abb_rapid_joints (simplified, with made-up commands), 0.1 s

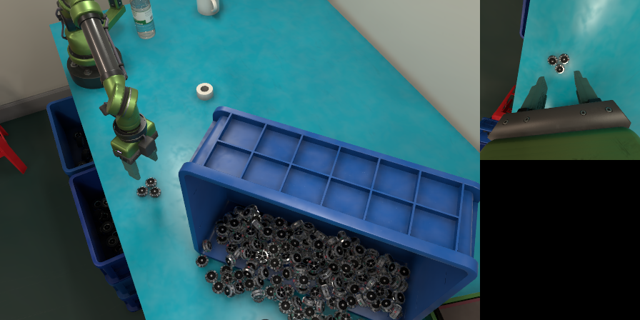R joints 42 39 -2 76 -21 78 -54, 369 -349 838, 0 0 -100, 21 98 0, 54. Camera 779 -808 1657, -20 55 -81, 94 34 0
MoveAbsJ [42.5,38.7,-1.5,76.0,-20.8,77.5,-53.9], v10, fine, tool0;
g_MoveTo 54.0;

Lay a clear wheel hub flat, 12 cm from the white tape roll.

MoveAbsJ [41.7,43.8,-1.7,74.4,-19.0,72.6,-50.1], v300, fine, tool0;
